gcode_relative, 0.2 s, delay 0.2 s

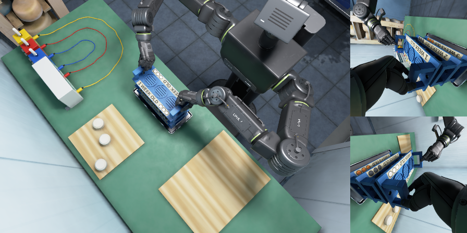R 431 -303 224, 64 0 -77, 0 100 0, 10, tips 13 24 104, 13 53 105, 5 38 53, -9 35 47, -18 35 43. L 431 -59 225, 64 0 -77, 0 100 0, 9, tips 13 -24 104, 13 -54 105, 5 -38 52, -9 -35 47, -18 -35 43. Base. Camera 645 142 1123, -19 -20 -96, -75 66 1

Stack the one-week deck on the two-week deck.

T1 G91 G1 X-0.7 Y0.5 Z-1.6 A0.0 B0.0 C0.0 S0.0
T2 G91 G1 X0.0 Y-0.1 Z-1.2 A0.0 B0.0 C0.0 S0.0
